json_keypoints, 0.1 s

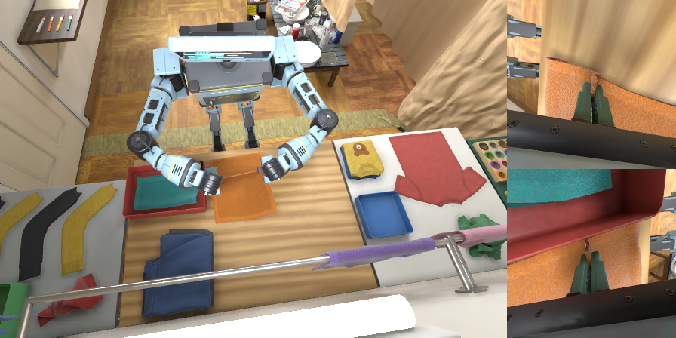R 489 -132 822, -45 1 -89, -89 0 45, 3. L 470 104 818, -45 -1 -89, 89 1 -45, 4. Base. Camera 941 -54 1835, -42 9 -90, 17 98 2
{"right": {"points": [542.6, -133.6, 929.5, 499.4, -132.2, 816.9, 478.6, -132.3, 827.3]}, "left": {"points": [524.0, 105.6, 924.7, 480.7, 104.0, 812.1, 458.9, 103.9, 823.2]}, "base": [0.0, 0.0, 0.000]}

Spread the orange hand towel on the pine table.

{"right": {"points": [547.1, -134.1, 918.5, 500.6, -133.4, 807.4, 482.9, -133.4, 816.6]}, "left": {"points": [526.8, 106.3, 916.1, 482.9, 105.5, 803.7, 460.1, 105.5, 815.5]}, "base": [-0.1, 0.0, 0.000]}
